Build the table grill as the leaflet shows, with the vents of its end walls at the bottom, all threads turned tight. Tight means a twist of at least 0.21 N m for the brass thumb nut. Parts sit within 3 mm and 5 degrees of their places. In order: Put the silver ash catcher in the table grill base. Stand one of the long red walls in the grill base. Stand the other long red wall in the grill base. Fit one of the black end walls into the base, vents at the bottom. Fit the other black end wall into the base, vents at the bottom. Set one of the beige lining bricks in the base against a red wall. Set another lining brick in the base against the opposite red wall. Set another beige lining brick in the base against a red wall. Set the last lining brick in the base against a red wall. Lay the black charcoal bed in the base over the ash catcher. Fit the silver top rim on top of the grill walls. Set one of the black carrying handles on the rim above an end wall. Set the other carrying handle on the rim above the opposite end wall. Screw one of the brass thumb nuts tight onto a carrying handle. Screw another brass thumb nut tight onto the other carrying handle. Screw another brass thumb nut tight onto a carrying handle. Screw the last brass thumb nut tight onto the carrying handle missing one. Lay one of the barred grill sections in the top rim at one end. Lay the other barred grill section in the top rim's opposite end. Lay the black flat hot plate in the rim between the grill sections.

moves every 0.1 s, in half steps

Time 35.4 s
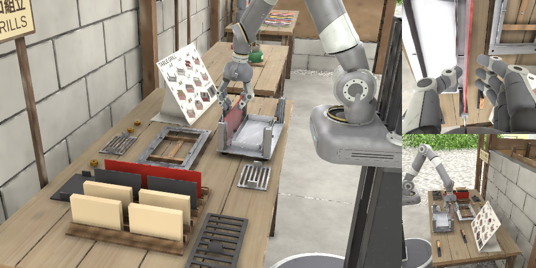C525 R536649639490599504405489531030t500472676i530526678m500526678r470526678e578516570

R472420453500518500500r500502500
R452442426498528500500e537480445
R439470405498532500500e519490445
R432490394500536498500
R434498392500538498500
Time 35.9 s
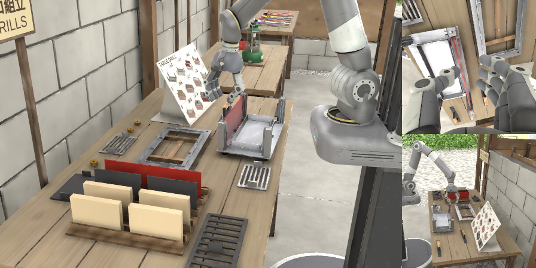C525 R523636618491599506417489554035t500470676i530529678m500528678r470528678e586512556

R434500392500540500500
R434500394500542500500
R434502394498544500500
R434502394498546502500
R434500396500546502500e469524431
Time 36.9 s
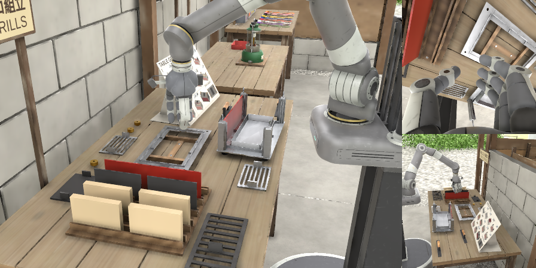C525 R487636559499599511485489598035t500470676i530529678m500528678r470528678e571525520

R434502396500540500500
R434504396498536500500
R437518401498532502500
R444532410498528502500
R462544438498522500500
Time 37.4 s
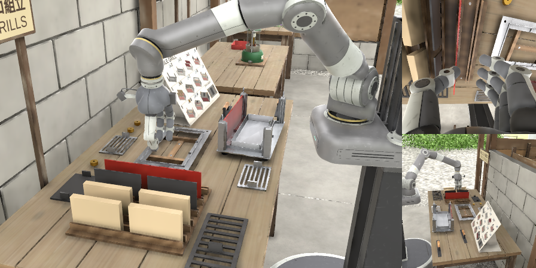C525 R470640530503599511519489597035t500470676i530529678m500528678r470528678e561542506

R480544472500514500500
R493526495498506502500
R498508500
hold
hold
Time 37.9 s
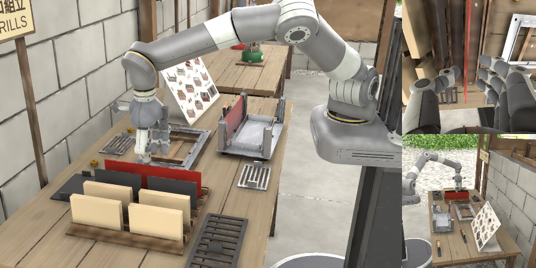C525 R467647526503599510526489596035t500470676i530529678m500528678r470528678e557547503

hold
hold
hold
R500498502
hold
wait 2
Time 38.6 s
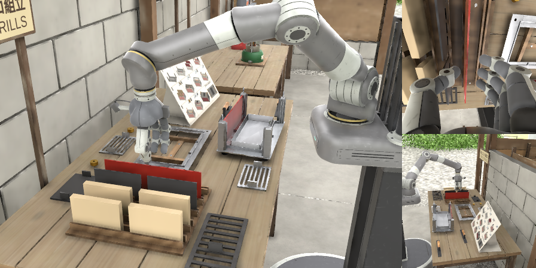C525 R467646527503599510526489596035t500470676i530529678m500528678r470528678e557547504

R500518500t500504500i500497500m500495500r500496500
R500536500t500505500i500496500r500495500
R500546500502500500500t500505500i500496500m500495500r500495500
R500544500t500505500i500496500m500495500r500495500
R500536500t500505500i500496500m500495500r500495500e493520489
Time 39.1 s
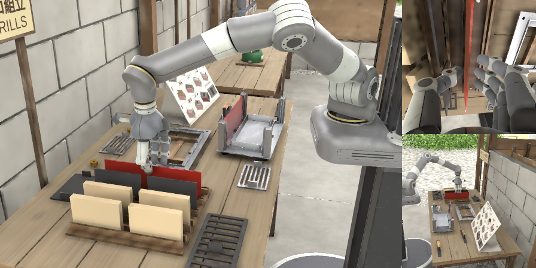C525 R467656527503599511526488596023t500475676i530524678m500522678r470522678e555551502

R500526502t500505500i500496500m500495500r500495500e495516493
R500512500t500505500i500496500m500495500r500495500
Rt500505500i500496500m500495500r500495500
Rt500505500i500496500m500495500r500495500
R500500500t500505500i500496500m500494500r500495500
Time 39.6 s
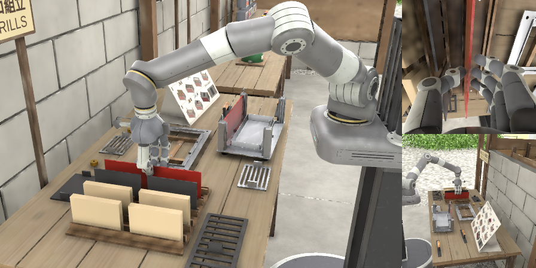C525 R467659527503599511525489596008t500483676i530518678m500514678r470515678e555553501

Rt500505500i500496500m500494500r500495500
Rt500505500i500496500m500494500r500495500
Rt500505500i500496500m500495500r500495500
Rt500499500i500496500m500499499r500495500
Ri500496500r500499499
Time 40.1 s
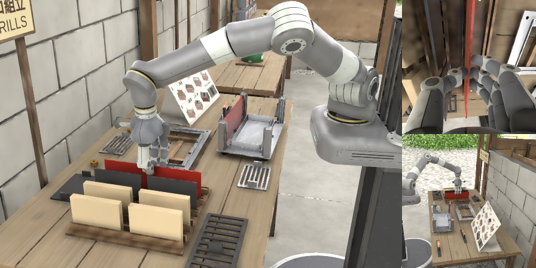C525 R467659527503599511525489596001t500485676i530512678m500510679r470509679e555553501

Ri500496500r500500499
Ri500496500
Rt500505498i500499499m500498499r500497499
Rt500516493i500494497m500492497r500491497
Rt500526487i500489494m500487494r500486494
Rt500527485i500487494m500485493r500485493
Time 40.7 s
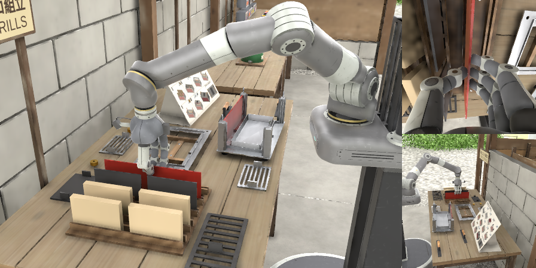C525 R467659527503599511525489596000t500487675i530509677m500509677r470508678e555553501

Ri500487494r500485493
hold
hold
Rr500485493
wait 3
R500474500
R500448500
R502430502
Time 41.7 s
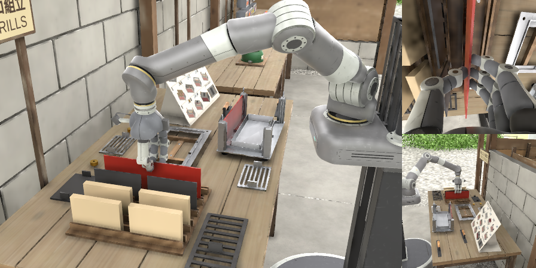C525 R467654527503599511525488596000t500488675i530509677m500509677r470508678e556551502

R504420503
R512402513
R526388527
R544392547
R561406565
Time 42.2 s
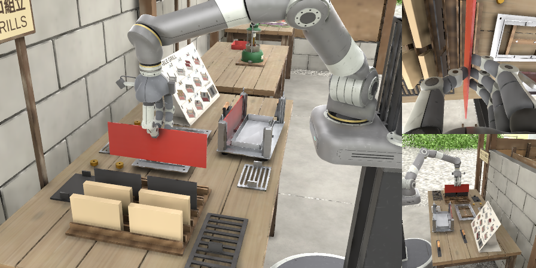C525 R472628532502599511526489596000t500488675i530509677m500509677r470508678e566536508

R573426579e559436535
R580444587500502498500
R584460592500506498500
R587472594502514498500
R584482592502532500500
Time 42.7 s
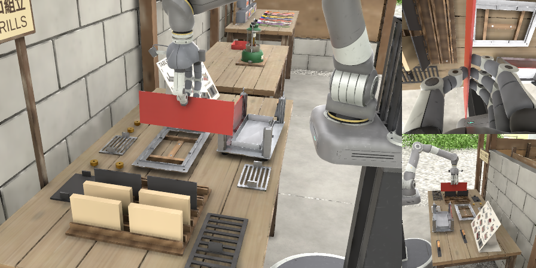C525 R494613556503599510531489595000t500488675i530509677m500509677r470508678e583520520

R580490587502548500500
R575496579502556500500
R568498572502558500500e516496496
R563498566504558499500e506502487
R560500561504558499500e500504486
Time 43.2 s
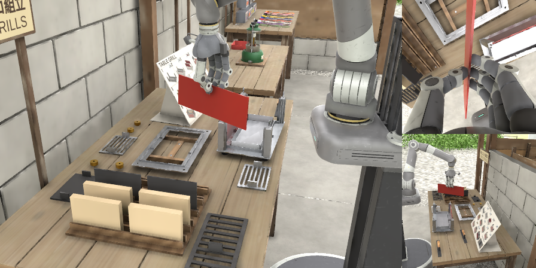C525 R514612577506599509573490568000t500488675i530509677m500509677r470508678e591515523

R562500559502558500500
R562498557502558500500t500525487m500485493r500484493
R564498556504558499500
R564498556504558499500
R568498556504556499500
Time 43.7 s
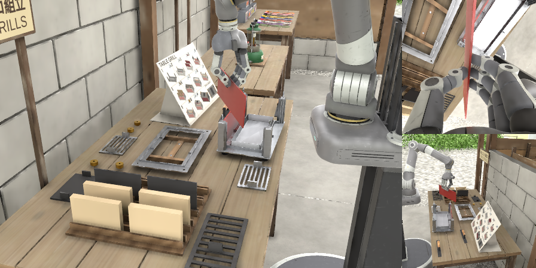C525 R531612593510599506598489518000t500487675i530509677m500508677r470508678e588518518

R574498559502556498500e477510497
R583498562502556498500e475508507
R591498567502554498500e475506513
R600498570502536498500e487496524
R606500569502518498500e500486534
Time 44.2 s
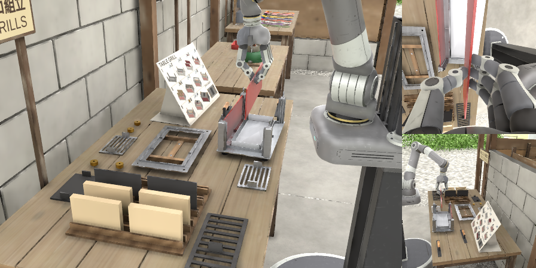C525 R555613611512599502595489470000t500487675i530509677m500508677r470508678e583519521

R607512567e510480543
R596528560e511478551
R566542542e506484546
R533544522e502490532
R509528507
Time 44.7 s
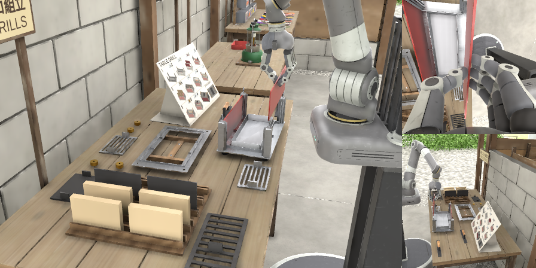C525 R576621625513599501594489467000t500487675i530509677m500508677r470508678e585514534

R500508500502498500500
R498498500
hold
hold
hold
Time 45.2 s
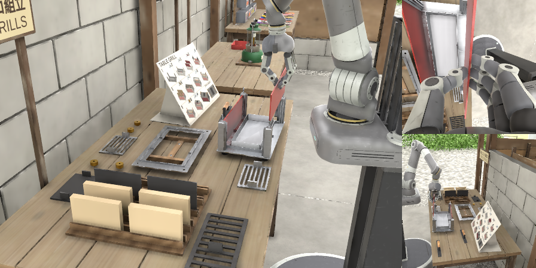C525 R576622625513599502594489467000t500487675i530509677m500508677r470508678e585514534

hold
R500500500
hold
hold
hold
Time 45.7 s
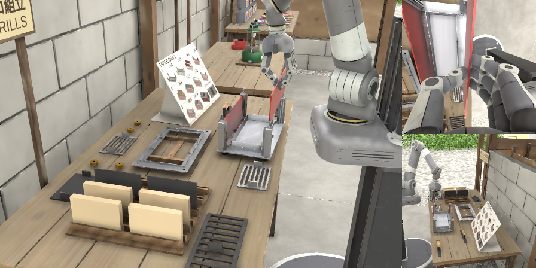C525 R576623625513599502594489468000t500487675i530509677m500508677r470508678e585514535

R500514500500498500500
R500528500
R499524496500498500500
R497514492
R499514496496500501500
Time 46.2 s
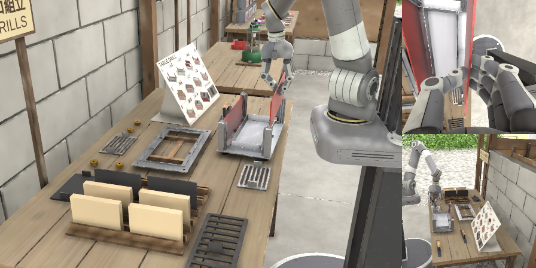C525 R576628624513599502594488469000t500487675i530509677m500508677r470508678e584514536

R503522506492500501500e514488547
R503534510492500503500r500484492e522486558
R503544506494500503500e520488560
R502550504496500502500
R500560502
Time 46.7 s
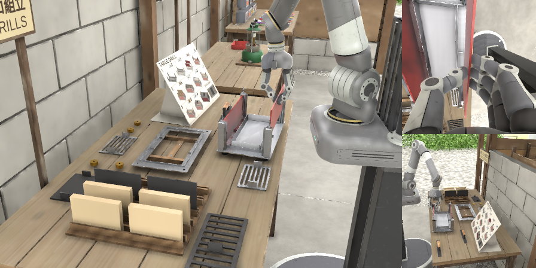C525 R577640626511599496595488470000t500487675i530509677m500508677r470508678e586511550

R498566500
R500562500
R500552500
R500536500
R500520500
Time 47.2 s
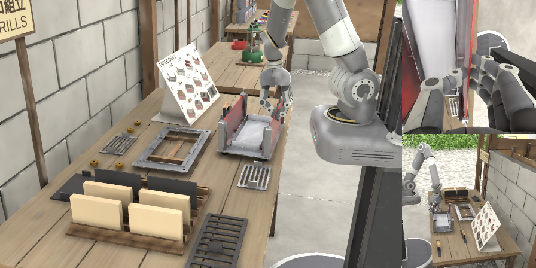C525 R577655626511599496594488470000t500487675i530509677m500508677r470508678e574516558

hold
hold
hold
Rt500514494i500493497m500491496r500491496
Rt500501500i500499500m500499500r500499500
R500498500t500499500i500501500m500501500r500501500
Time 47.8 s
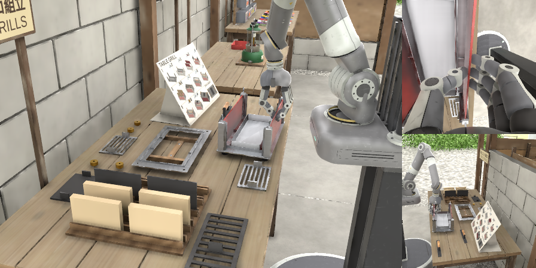C525 R577655626511599496595488470000t500486676i530510678m500509678r470509678e574517558

Rt500498500i500502500m500502500r500502500
Rt500497499i500503499m500503499r500503499
Rt500493500i500507500m500509500r500510500
R500498500t500490500i500509500m500510500r500511500
Rt500494501i500508501
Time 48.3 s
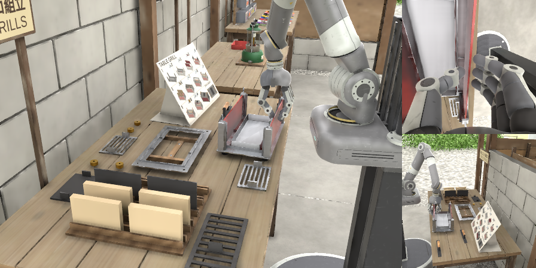C525 R577655626511599496595488470017t500478676i530518677m500519677r470519678e574517558

Rt500497500
hold
R500496500t500496500i500505500m500505500r500505500
R500476500t500493500i500508500m500508500r500507500
R496452497500498500500t500493500e546478478
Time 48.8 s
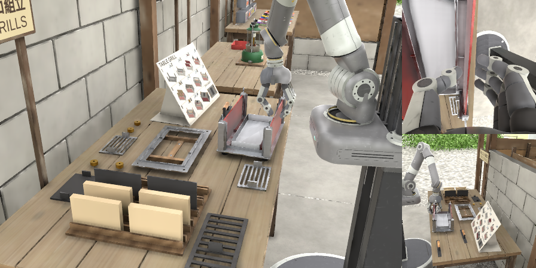C525 R576651626511599496595488470030t500473676i530526678m500526678r470526678e576516557

R473442479500492500500e582466477
R448446460500484500500e605464488
R426466441500476500500r500501500e577476490
R410488425500470498500e530492482
R404500414500466498500e505500475
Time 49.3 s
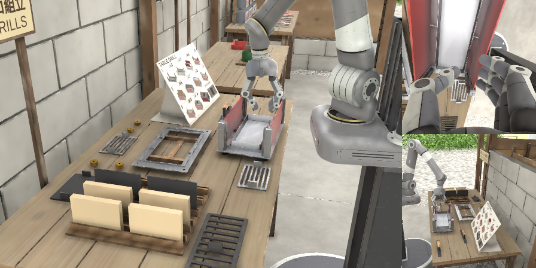C525 R558642611512599499599488490036t500469676i530529678m500529678r470528678e595509552

R410500409498464500500
R421500403498462502500
R428500396498460502500
R437500389498458502500
R445500386498458500500
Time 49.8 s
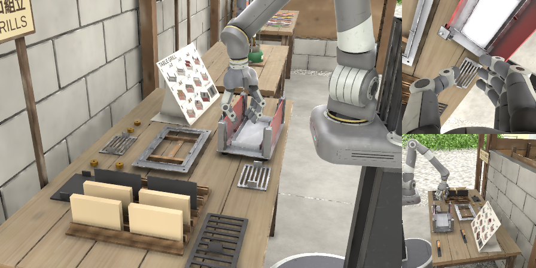C525 R538642582511599504595488528036t500469676i530529678m500529678r470528678e597509545

R445500386498456500500
R439500389498456502500
R434500392498456502500
R430500396498456500500
R426502399498456500500
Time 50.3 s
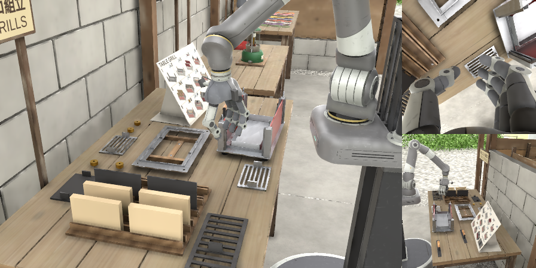C525 R521642552509599508576487564036t500469676i530529678m500529678r470528678e592512534

R422502399498456500500
R421500403498458502500
R419500404496460502500
R417500404496462501500
R415502406498464500500
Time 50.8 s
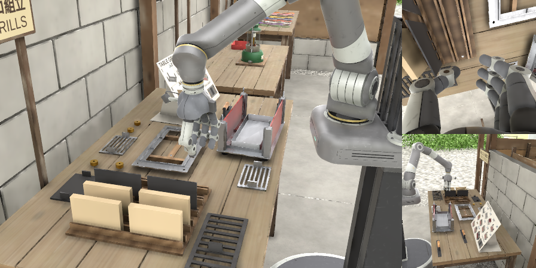C525 R499642525506599510545488588036t500469676i530529678m500529678r470528678e580521520

R418504408498468502500
R424506413498472502500
R441518435498478502500
R460528459498486502500
R482520482498494502500
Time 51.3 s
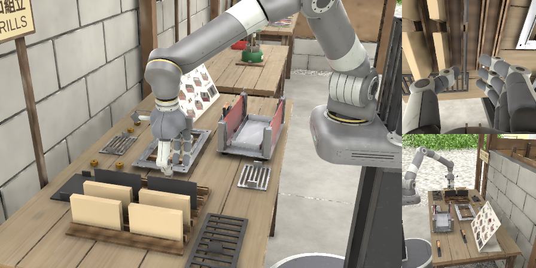C525 R483646506504599511526488596036t500469676i530529678m500529678r470528678e569532510

hold
hold
R498500502
R498502500t500503500i500497500m500498500r500497500
R500516502t500505500i500496500m500496500r500495500
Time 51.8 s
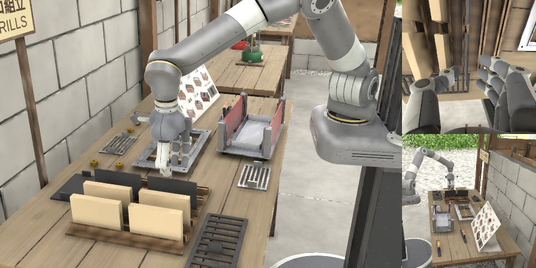C525 R483647506503599511526489596034t500470676i530527678m500528678r470527678e568533510

R500532502i500496500
R500542502t500505500i500496500m500496500r500495500
R500544500500498500500t500505500i500496500m500496500r500495500
R500538500t500505500i500496500r500495500
R500528502t500505500i500496500m500496500r500495500
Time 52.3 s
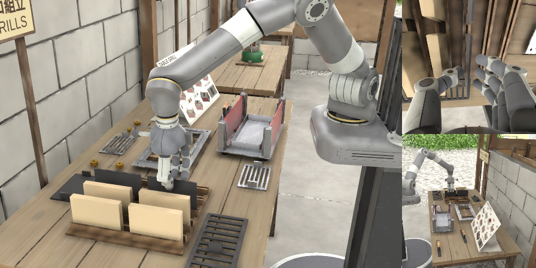C525 R483658507503599511525489596021t500478676i530521678m500522678r470520678e565537508

R500514502t500505500i500496500m500496500r500495500
Rt500504500i500496500r500495500
Rt500504500i500496500m500496500r500495500
Rt500504500i500496500m500496500r500495500
Rt500504500i500496500r500495500
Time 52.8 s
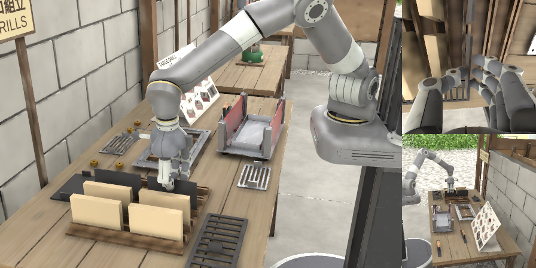C525 R483659507503599511525489596009t500484676i530516678m500516678r470512678e564537507

Rt500504500i500496500m500496500r500495500
Rt500504500i500496500m500496500r500495500
Rt500499500i500495500r500499500
Rt500499500i500495500m500496500
Ri500495500m500496500r500500499
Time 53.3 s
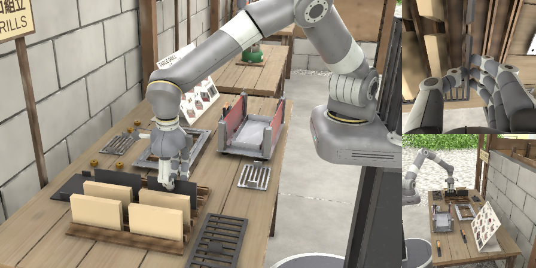C525 R483659507503599511525489596003t500484676i530510678m500511678r470510678e564537508

Ri500501500m500496501
Ri500499500m500499501r500499500
Rt500510496i500495498m500497498r500494498
Rt500521490i500488495m500491495r500489495
Rt500528485i500485493m500487493r500485493
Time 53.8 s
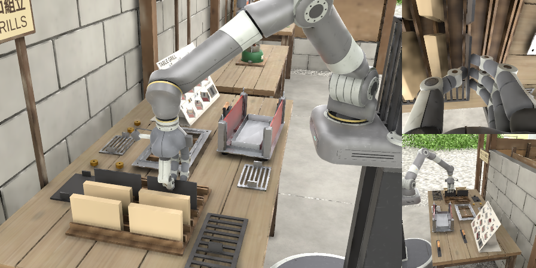C525 R483659507503599511525489596000t500487675i530508678m500509677r470508678e564537507

Ri500485493r500485493
Rm500487494
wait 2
R500476500
R500454500
R503440506
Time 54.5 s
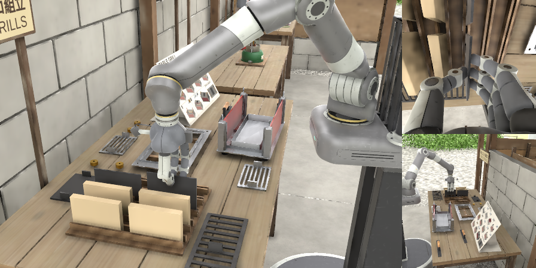C525 R483654507503599511526489596000t500487675i530508678m500508677r470508677e566535508

R510436515
R529444539500502502500
R549454564
R558464577500502502500
R559472581
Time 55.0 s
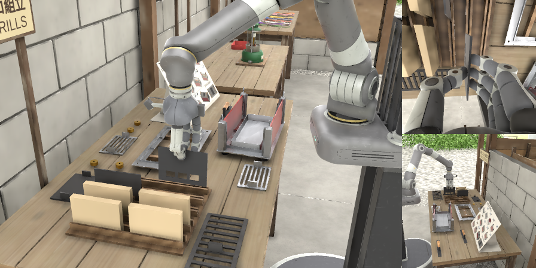C525 R492640520501599511527490596000t500487675i530508678m500508677r470508677e577523518

R561476581502502502500
R561474581502502504500
R561474581502502504500
R559474581502502502500
R559474581502502502500
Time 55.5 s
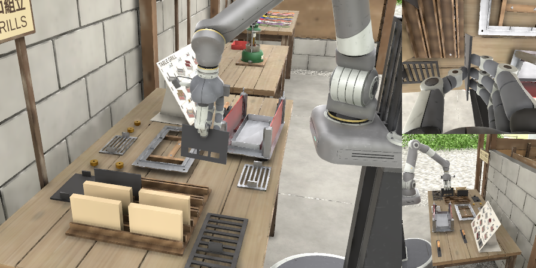C525 R509633542497599511529490595000t500487675i530508678m500508677r470508677e593511535

R559474581502502504500
R561474583502502504500
R561474581502502502500
R559474581502502502500
R559474581504504501500e577504597
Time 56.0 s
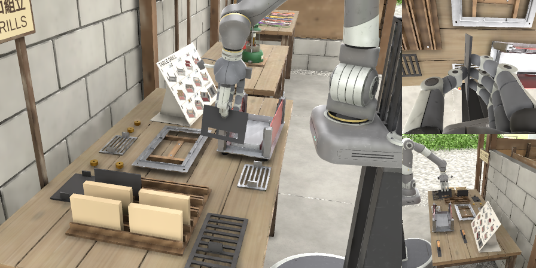C525 R525627565493599512531491595000t500487675i530508678m500508677r470508677e614506560

R559474581504504501500
R556476577502502502500
R544480561502502502500e564510528
R532486544e540500485
R524490533e525496462
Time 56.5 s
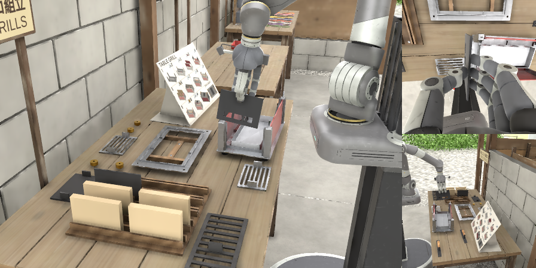C525 R538621583491599513533490594000t500487675i530508678m500508677r470508677e633509574

R522492533502500500500e521496459
R525494535e519498461
R525506535502502500500e512498470
R522516531e508500483
Re503500492
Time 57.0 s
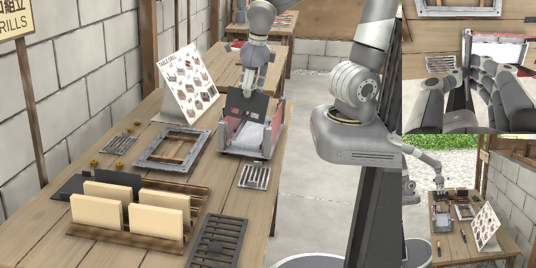C525 R545622592491599514533489594000t500487675i530508678m500508677r470508677e637509566

R503502506500500502500
Rt500525487i500484493
hold
R500502500
R500518500502500500500
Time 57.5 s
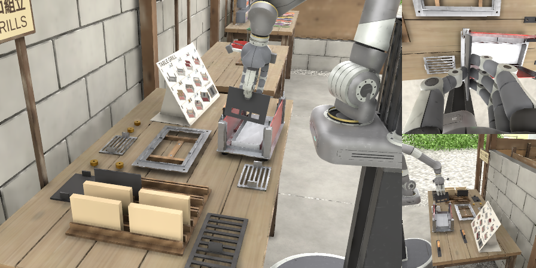C525 R545623593490598514533490594000t500487675i530508678m500508677r470508678e638509566

R502530500
R506524499
R506514499500500498500
R496514502496500488500
R482526504494500483500
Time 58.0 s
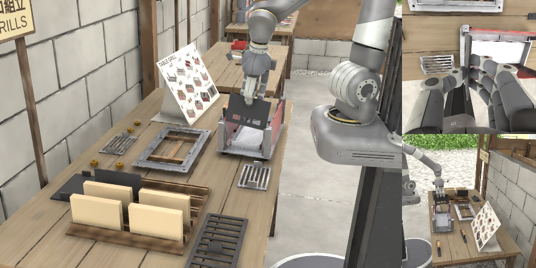C525 R546629593494599514533488594000t500487675i530508678m500508677r470508678e630507564

R478546505494500483500
R486560504496500488500
R494566503
R500566502500500500500
R502562500
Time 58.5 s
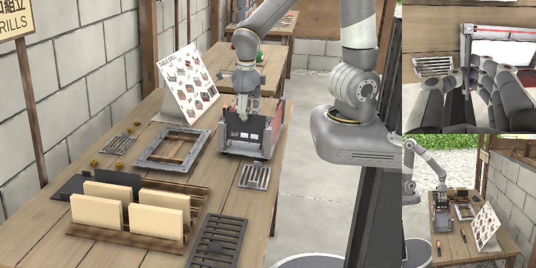C525 R543645594504599511532488594000t500487675i530508678m500508677r470508678e604507556

R500556500
R500540500
R500524500
hold
hold
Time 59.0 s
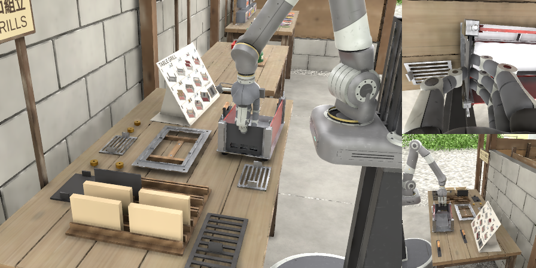C525 R543655594503599511532488594000t500487675i530508678m500508677r470508677e594509554

hold
Rt500523488i500486493m500488494r500486494
R500500500t500510496i500493498m500495498r500494498
R500498500t500499500i500501500m500501500r500501500
Rt500498500i500502500m500502500r500502500
R500498500t500498500i500503500m500503500r500503500
Rt500497500i500503500m500504500r500503500
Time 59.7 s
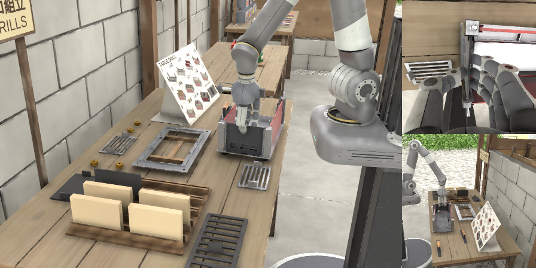C525 R543655594503599511532488594004t500484675i530511678m500511677r470511678e594509554

Rt500491500i500511500m500509500r500510500
Rm500509500
Rt500495500
Rm500504501
R500496500t500496500i500504500m500505501r500505500
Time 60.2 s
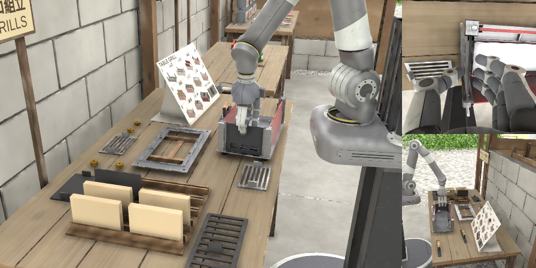C525 R543655594503599511532488594021t500477676i530521678m500521678r470521678e594509554

R500476500t500493500i500507500m500508500r500508500
R496452497500498500500t500493500i500507500m500507500
R475442479500480500500
R448446460500460498500
R422466442500442498500
